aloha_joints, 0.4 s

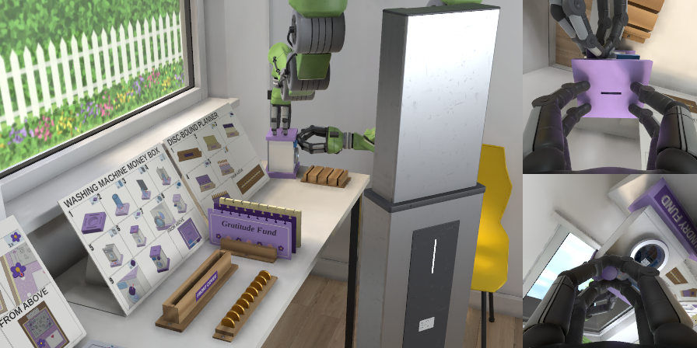R joints 7 14 25 17 128 -82 123, 616 -39 116, 54 84 -1, -62 38 -69, 0, tips 19 -5 145, 18 4 146, -18 5 146, -18 -4 146. L joints -17 42 11 47 136 125 120, 630 31 164, 1 1 -100, -84 54 0, 55, tips 19 35 146, 18 -36 147, -18 -36 146, -18 37 147. Torso joints 786. Base. Camera -1190 886 812, 85 -36 -38, -40 -92 -1
[-0.296, 0.728, 0.201, 0.824, 2.373, 2.175, 2.103, 0.43, 0.019, 0.035, 0.146, 0.018, -0.036, 0.147, -0.018, -0.036, 0.146, -0.018, 0.037, 0.147, 0.129, 0.238, 0.436, 0.301, 2.226, -1.425, 2.153, 0.00, 0.019, -0.005, 0.145, 0.018, 0.004, 0.146, -0.018, 0.005, 0.146, -0.018, -0.004, 0.146, 0.786, 0.000, 0.000, 0.000]

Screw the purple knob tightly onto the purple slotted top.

[-0.292, 0.726, 0.175, 0.819, 2.407, 2.132, 2.126, 0.43, 0.019, 0.036, 0.146, 0.018, -0.034, 0.147, -0.018, -0.036, 0.146, -0.018, 0.025, 0.147, 0.131, 0.257, 0.458, 0.248, 2.230, -1.442, 2.809, 0.00, 0.019, 0.024, 0.125, 0.018, -0.038, 0.112, -0.018, -0.037, 0.112, -0.018, 0.037, 0.112, 0.782, 0.000, 0.000, 0.000]
